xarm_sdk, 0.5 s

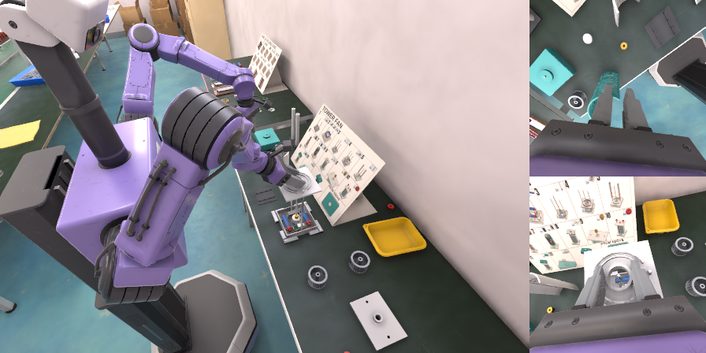R 496 1 236, 73 -2 -68, -3 -100 0, 41. L 439 341 222, 0 0 -100, -78 -62 0, 21. Base. Camera 242 -530 812, 19 70 -69, 94 -33 -7
right.set_servo_cartesian([495.5, 1.5, 236.0, -179.6, -47.2, -1.8])
right.set_gripper_position(374)
left.set_servo_cartesian([439.5, 340.6, 222.4, -179.9, -0.2, -51.5])
left.set_gripper_position(186)
base.move(0.0, 0.0, 0.0)

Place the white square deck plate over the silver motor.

right.set_servo_cartesian([495.2, 1.8, 140.3, -179.7, -47.1, -1.8])
right.set_gripper_position(281)
left.set_servo_cartesian([439.7, 340.6, 222.2, -179.9, -0.2, -51.5])
base.move(-0.2, 0.0, 0.0)
